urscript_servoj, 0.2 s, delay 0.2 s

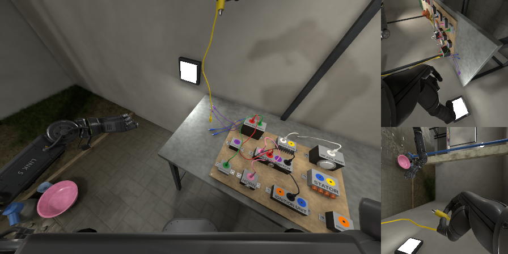R joints 124 41 -75 99 108 -65 -34, 482 -57 589, 66 8 -75, -2 100 9, 1, tips 15 29 90, 15 48 91, 5 38 52, -8 37 47, -18 35 43. L joints -3 64 1 120 -81 41 73, 493 260 221, 86 -13 -50, 15 99 0, 32, tips 12 -9 91, 13 -70 92, 5 -37 62, -8 -34 56, -18 -33 49. Torso joints 820. Base. Head 0 50. Camera 130 1 620, 64 0 -77, 0 -100 0
servoj([2.1691, 0.7200, -1.3110, 1.7247, 1.8858, -1.1413, -0.5873]) # right
rq_move(251) # right
set_thumb([0.015, 0.029, 0.090]) # right
set_index([0.015, 0.048, 0.091]) # right
set_middle([0.005, 0.038, 0.052]) # right
set_ring([-0.008, 0.037, 0.047]) # right
set_little([-0.018, 0.035, 0.043]) # right
servoj([-0.0517, 1.1137, 0.0126, 2.0989, -1.4158, 0.7107, 1.2806]) # left
rq_move(155) # left
set_thumb([0.012, -0.009, 0.091]) # left
set_index([0.013, -0.070, 0.092]) # left
set_middle([0.005, -0.037, 0.062]) # left
set_ring([-0.008, -0.034, 0.056]) # left
set_little([-0.018, -0.033, 0.049]) # left
set_torso([0.820])
set_base([0.000, 0.000, 0.0000])
set_head([0.0010, 0.8734])

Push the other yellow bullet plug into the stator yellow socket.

servoj([2.0135, 0.8367, -1.1459, 1.7285, 2.0373, -1.0761, -1.0473]) # right
rq_move(255) # right
set_thumb([0.015, 0.036, 0.086]) # right
set_index([0.017, 0.042, 0.088]) # right
set_ring([-0.009, 0.036, 0.046]) # right
servoj([-0.0515, 1.1140, 0.0120, 2.0992, -1.4169, 0.7101, 1.2817]) # left
rq_move(153) # left
set_thumb([0.013, -0.008, 0.092]) # left
set_ring([-0.008, -0.034, 0.055]) # left
set_base([0.000, 0.000, -0.0001])
set_head([-0.0015, 0.8737])
